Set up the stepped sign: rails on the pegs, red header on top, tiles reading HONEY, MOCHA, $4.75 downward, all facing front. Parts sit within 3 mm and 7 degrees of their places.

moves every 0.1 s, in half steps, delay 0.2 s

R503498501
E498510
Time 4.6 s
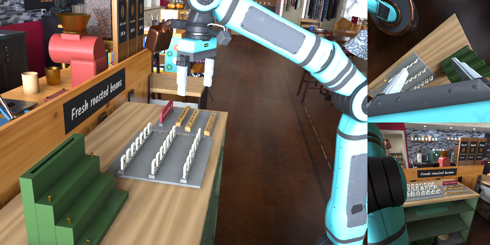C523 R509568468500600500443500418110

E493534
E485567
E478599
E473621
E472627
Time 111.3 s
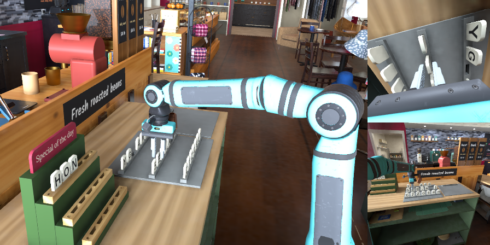C523 R482649531500600500402500518020

R502500498500500500480
R502498500
hold
hold
R502490500
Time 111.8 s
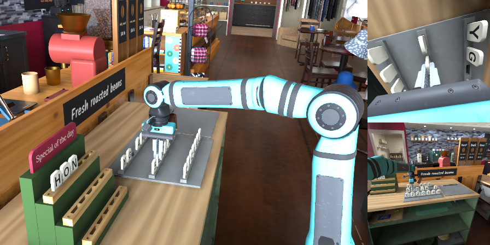C523 R482649531500600500402500518007

R502476500
R500448498
R495416495
R485390486
R473380473
R454388451502500500500
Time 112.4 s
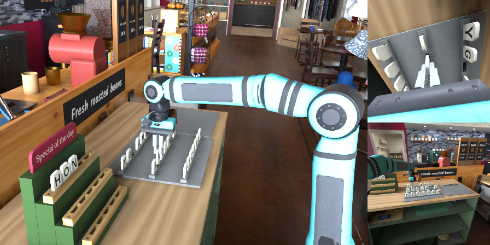C523 R481643531500600500402500518007

R436406430
R423426413504500499500
R416442400
R414454392502500500500
R417460385502500500500
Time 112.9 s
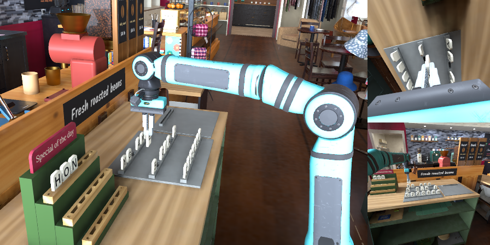C523 R472623521500600502402500518007

R419464383502500500500
R420464383502500500500
R422464383502500500500
R422466381502500500500
R423470381502500500500
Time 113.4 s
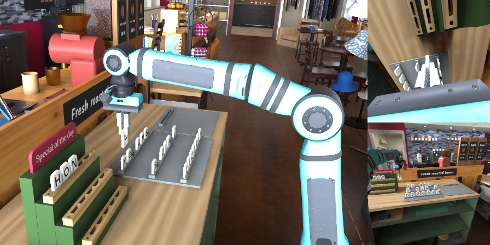C523 R455614499501600504402500518007

R423474381502500500500
R427484390
R433498403
R449510429500500502500
R468518453
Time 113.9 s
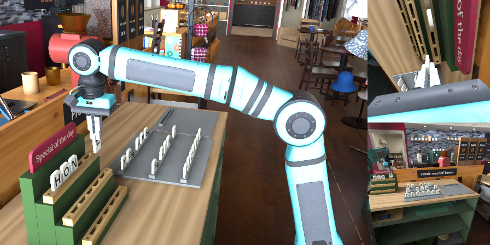C523 R439609476502600507402501518007

R485516477
hold
hold
hold
R502498500
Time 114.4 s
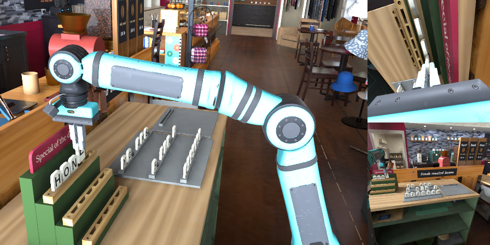C523 R432612466501600507402500518007

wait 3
R504500501500500502500
R504504501
R504504501502500502500
R502504500
R502504498
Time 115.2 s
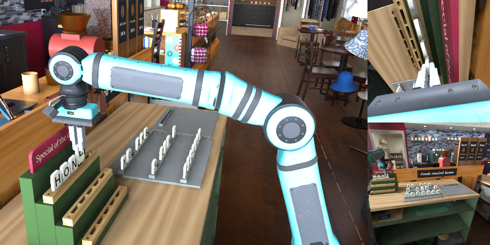C523 R432613466501600507402499518007

R502504500498500500500
R502506502492500502500
R505506505486500503500
R505508505486500503500
R505508503
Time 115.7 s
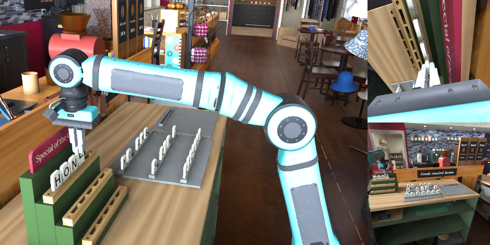C523 R432614466500600507402499518007

R502510502
R502510502
hold
hold
hold
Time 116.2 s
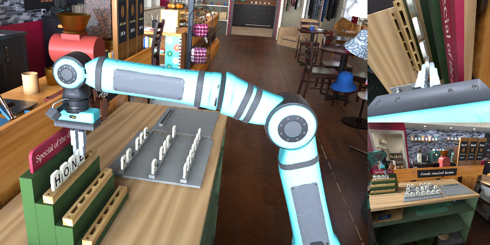C523 R432617466499600501402499518007

hold
hold
hold
R504496501
hold
hold
R504498501500500500513
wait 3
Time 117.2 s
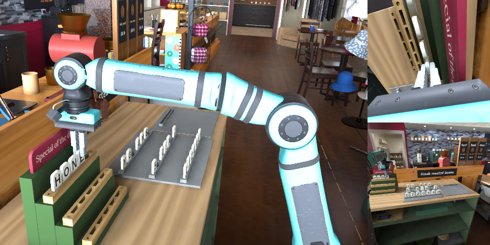C523 R432617466499600501402499518019

R502490500
R502478500
R505464503
R508456511
R518456529
R530468562
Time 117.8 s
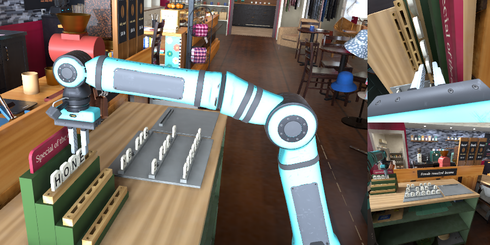C523 R432615466499600501402499518020

R542488592
R548514615
R547538621
R545558622500500500500
R543572620
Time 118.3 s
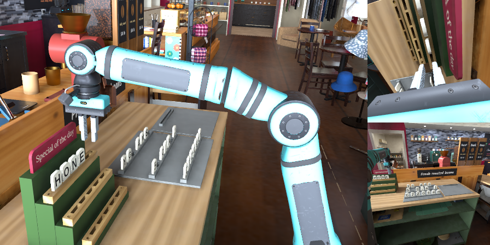C523 R437611479499600500402499518020

R540578619
R540582615500500500500
R539586611
R540586605
R538580595
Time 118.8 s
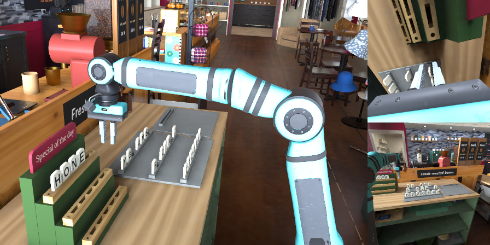C523 R445625503500600500402500518020

R533568577
R524552555
R516534534
R509518517
hold
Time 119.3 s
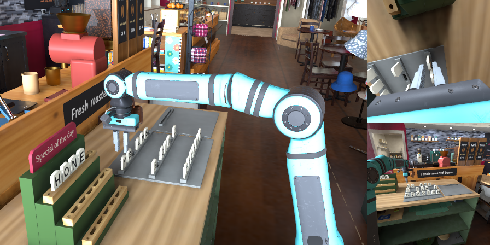C523 R452640520500600499402500518020

hold
hold
hold
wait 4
R500510498
R500522498
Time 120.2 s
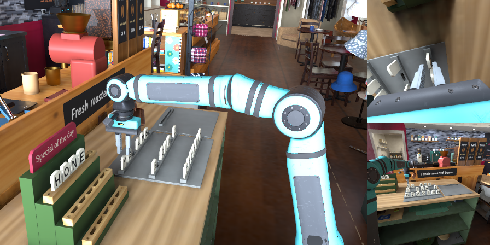C523 R453643523500600500402500518020

R500530498
R502530500
R502522500500500500500
R502514500
R502506500
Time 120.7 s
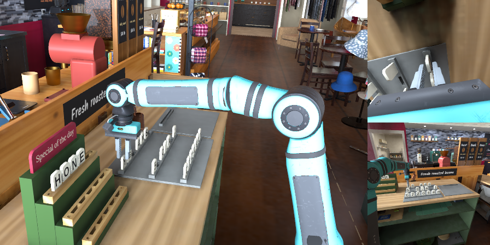C523 R452648522500600500402500518020

R502502500
R502500500500500500480
R502498500
hold
hold
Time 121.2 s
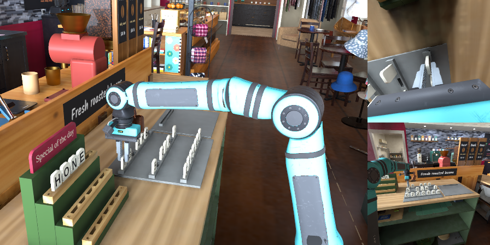C523 R452649522500600500402500518007

R502494500
R502482500
R502462498
R496430489
R491402473502500500500
R481384453
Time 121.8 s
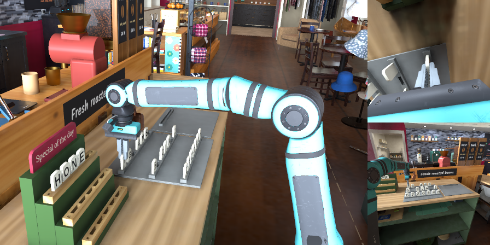C523 R452646522500600500402500518007

R473380434504500499500
R468384418504500499500
R466392407506500499500
R464400397
R462410387504500499500
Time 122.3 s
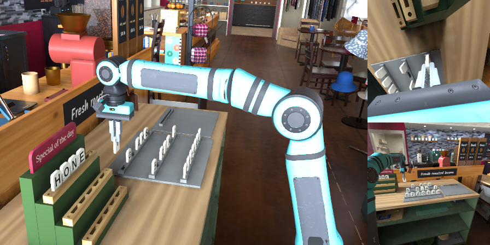C523 R447624511500600502402500518007

R460426377504500499500
R457446374504500499500
R458474382
R459496398502498500500
R471514428
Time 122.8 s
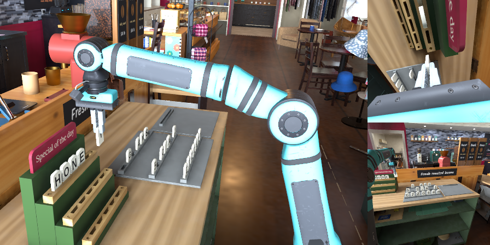C523 R439609488501600506402500519007

R483520457
R494516481
hold
R502502498
hold
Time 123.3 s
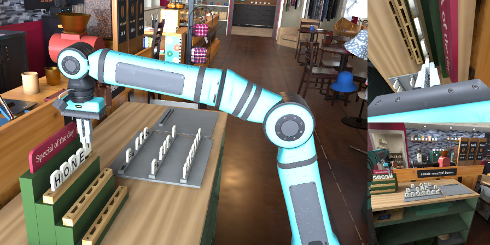C523 R434612477501600507402500518007

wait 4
R504498501
hold
hold
R504496501
hold
hold
R502498502
R502500502500500502500
R502504502
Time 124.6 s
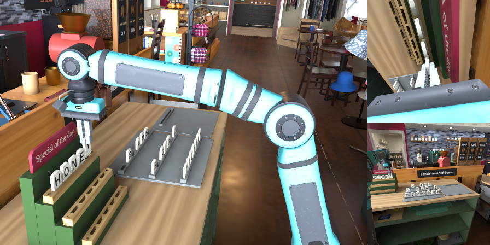C523 R434612477501600507402500518007

R504504501
R504504499
R504502497
R502504500498500502500
R502506502492500502500
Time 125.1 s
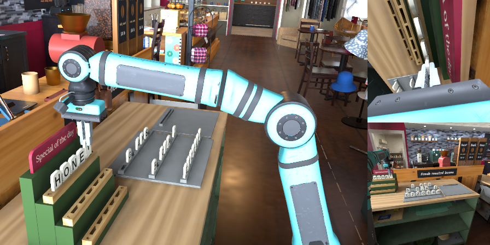C523 R434614477501600507402499518007

R503508504488502502500
R503512506488502502500
R503516504
R503520504
R502498500
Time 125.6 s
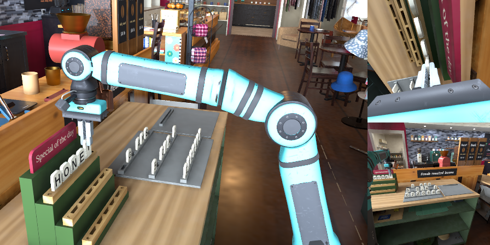C523 R434614477499600501402499518007

hold
R502498500
hold
hold
hold
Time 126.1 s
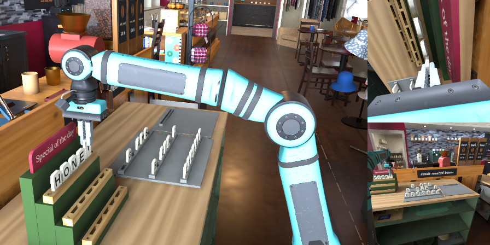C523 R434614477499600501402499518007

R502492502
R502488502
R502488500508500499500
R504490497514500499500
R504494497514500499500
hold
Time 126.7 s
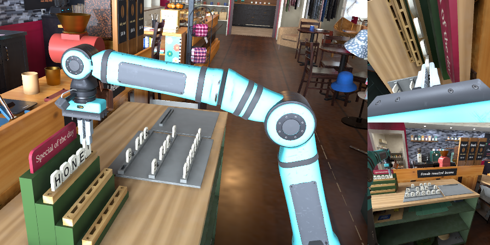C523 R434613477499600502402499519007

hold
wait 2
R502498500
R502502500
R502506500
R504506497
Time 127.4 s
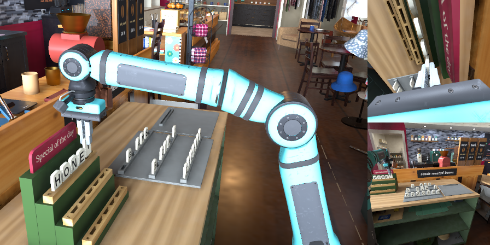C523 R434613477500600508402498518007

R504506499498500500500
R504506501492500502500
R503506505488500502500
R503508505488500502500
R503510504
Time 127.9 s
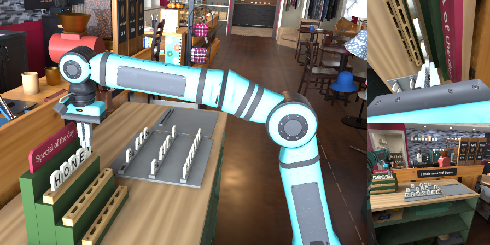C523 R434614476500600507402498518007

R504512501
R504510501
hold
hold
hold
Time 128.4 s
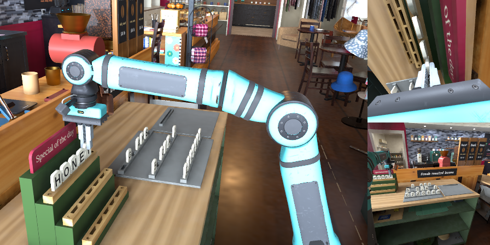C523 R434617477499600502402498519007

hold
R502498502500500500513
hold
hold
hold
R504490499
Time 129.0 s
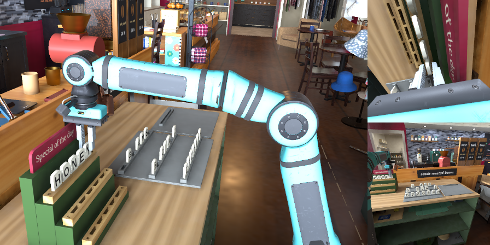C523 R434617477499600502402498519020

R504476499
R505462505
R507454515
R515458538
R528468570
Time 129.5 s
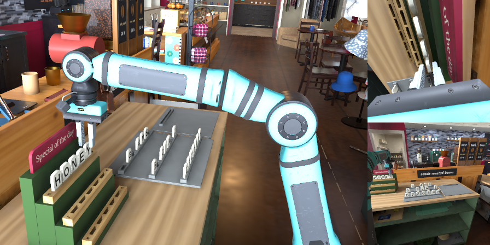C523 R434614477499600502402498519020

R538484601
R544502624498500500500
R546520634
R545534638
R542542637
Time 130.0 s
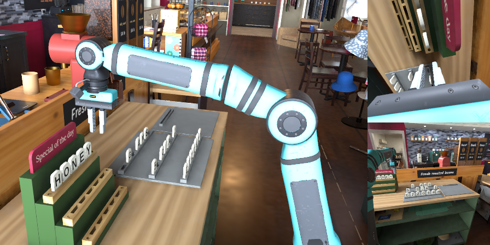C523 R440610494499600501402499519020

R542548637500500498500
R540552635
R540556635
R539558633
R539558633
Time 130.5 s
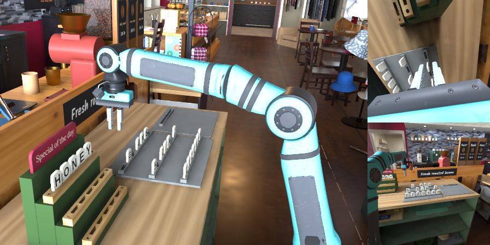C523 R447620521499600500402499518020

R539558633
R537560633
R537558633
R538554635
R538548629500500498500
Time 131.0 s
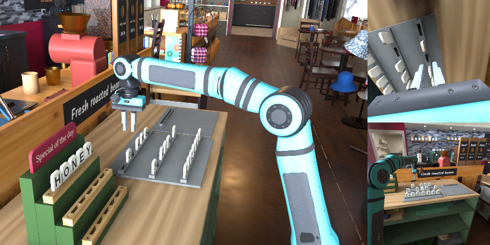C523 R455632548500600500402500519020

R535542620
R529534598
R523524571
R516516544
hold
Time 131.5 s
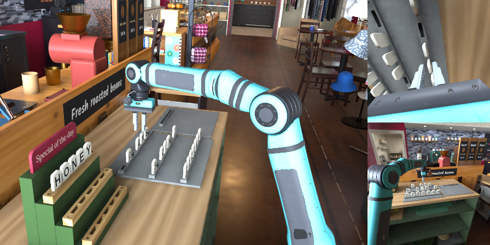C523 R461641572500600499402500518020

hold
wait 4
R500498498
R499498496
hold
hold
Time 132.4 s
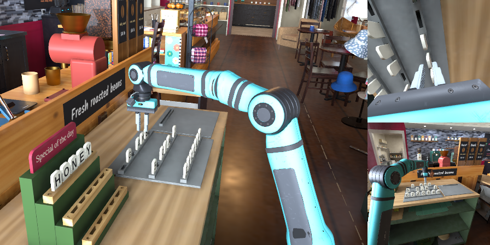C523 R462643576500600499402500519020

hold
R500510498
R499522496
R499530496
R500528498
R502520498
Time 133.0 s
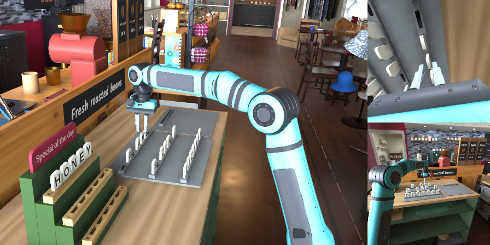C523 R462644575500600499402501518020

R502514498
hold
hold
hold
R500498500500500502480
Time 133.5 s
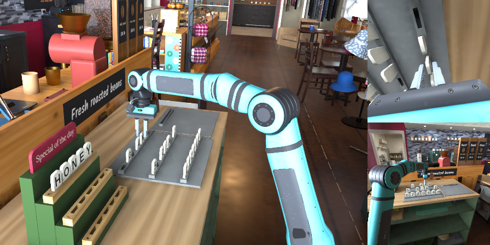C523 R462649575500600499402501518020

hold
hold
hold
R502494498
R502482498
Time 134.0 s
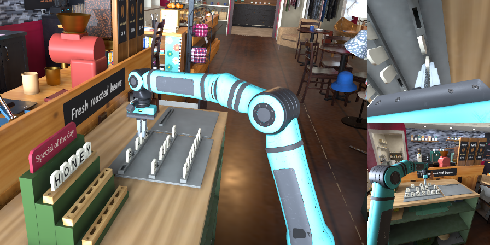C523 R462649575500600499402500519007

R502462498
R501428494
R500398488
R498382470502500500500
R495386450
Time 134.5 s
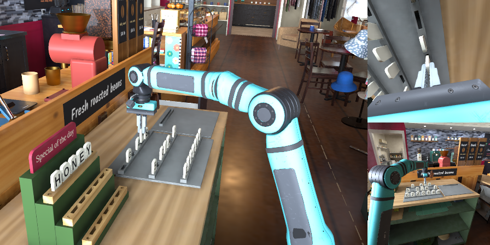C523 R462643575500600500402500519007

R489410419
R486438393
R482466371502500500500
R479486359
R478498353502500500500
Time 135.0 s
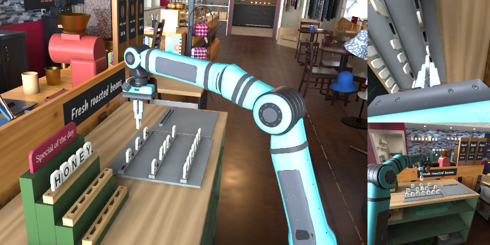C523 R460625562500600501402500519007

R478504352
R477506350502500500500
R477504350
R477502350
R477498350500498500500
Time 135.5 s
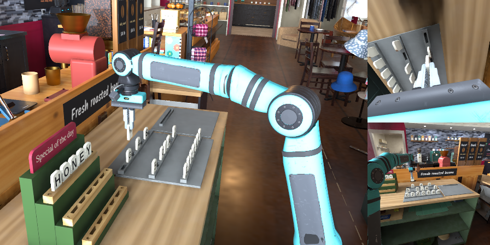C523 R455625533500600503402500519007

R476494350
R475492352502500500500
R476488352
R475486352
R477484352500500500500
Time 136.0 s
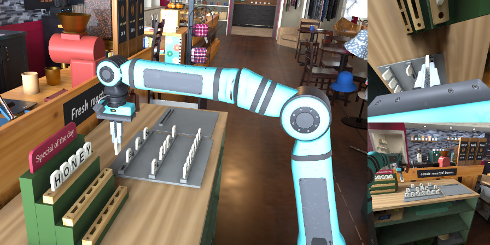C523 R450624503501600504402500518007

R477484352
R476484352500498500500
R474486352502498500500
R475488352
R475492352
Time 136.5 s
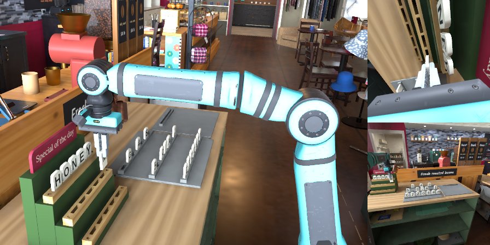C523 R445622474501600506402500518007

R477498354500500500500
R478504358
R481512371
R484518391
R489522423
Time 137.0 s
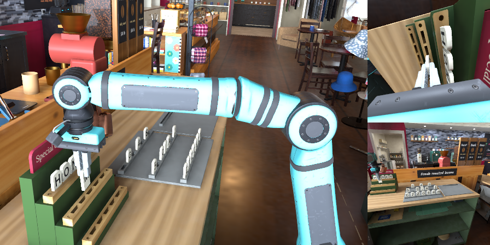C523 R439622445501600507402500518007

R495520454
R500512478
hold
hold
hold
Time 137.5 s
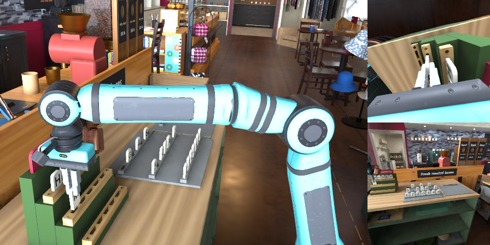C523 R437626432501600507402500518007

hold
R502498502
hold
R503498504
R505498503
hold
R505496503
hold
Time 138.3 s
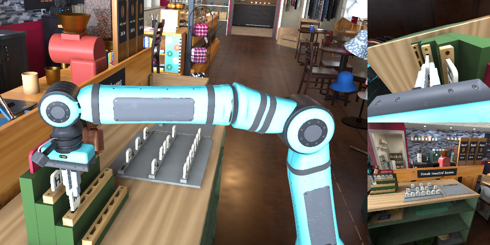C523 R437626432501600506402500518007

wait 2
R502498500
R502502500500500502500
R502504498498500502500
R502506498
R501504496498500502500
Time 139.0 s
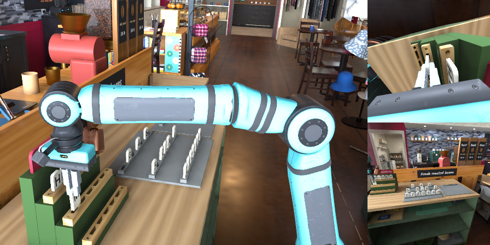C523 R437626432501600506402500518007

R502506500494500503500
R502506502489500504500
R503506506486500503500
R503508506488500502500
R503510504
